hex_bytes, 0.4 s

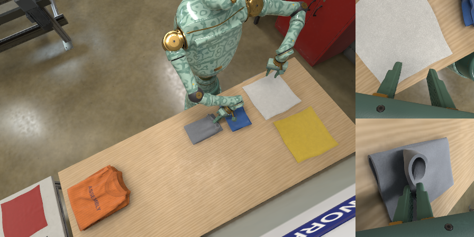R 139 1329 479, -61 70 -36, -64 -71 -30, 7. L 503 1176 733, -3 100 -8, -95 0 32, 42. Base. Camera 2189, -9 93 36, 100 9 0

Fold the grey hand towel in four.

8117417FC7DD7FC7FBF4A8008008008008008009DB800800800
